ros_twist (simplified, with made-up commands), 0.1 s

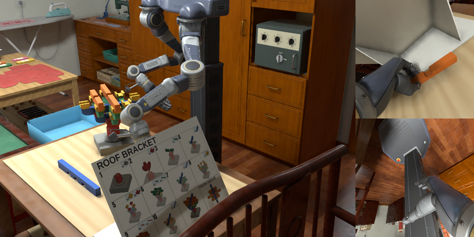R 85 -81 832, -42 90 -13, -31 -27 -91, 96, tips 15 -12 123, 21 106 124, 4 106 125, -13 107 122, -28 104 102. L 485 642 860, 0 0 -100, 26 -97 0, 14, tips 16 -32 124, 24 -62 125, 6 -61 125, -10 -40 60, -21 -39 55. Base. Camera 942 1745 1606, -42 -82 -40, -89 46 -3

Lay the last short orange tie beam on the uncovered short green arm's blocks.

right_twist: {linear: {x: 0.000, y: 0.000, z: 0.000}, angular: {x: 0.00, y: 0.00, z: 0.00}}
right_gripper: {position: 0.096}
right_thumb: {thumb_x: 0.000, thumb_y: 0.000, thumb_z: 0.000}
right_index: {index_x: 0.000, index_y: 0.000, index_z: 0.000}
right_middle: {middle_x: 0.000, middle_y: 0.000, middle_z: 0.000}
right_ring: {ring_x: 0.000, ring_y: 0.000, ring_z: 0.000}
right_little: {little_x: 0.000, little_y: 0.000, little_z: 0.000}
left_twist: {linear: {x: 0.005, y: -0.028, z: 0.194}, angular: {x: -0.05, y: -0.06, z: -0.17}}
left_gripper: {position: 0.000}
left_thumb: {thumb_x: 0.000, thumb_y: 0.000, thumb_z: 0.000}
left_index: {index_x: 0.000, index_y: 0.000, index_z: 0.000}
left_middle: {middle_x: 0.000, middle_y: 0.000, middle_z: 0.000}
left_ring: {ring_x: 0.000, ring_y: 0.000, ring_z: 0.000}
left_little: {little_x: 0.000, little_y: 0.000, little_z: 0.000}
cmd_vel: {linear: {x: 0.000, y: 0.000}, angular: {z: 0.00}}
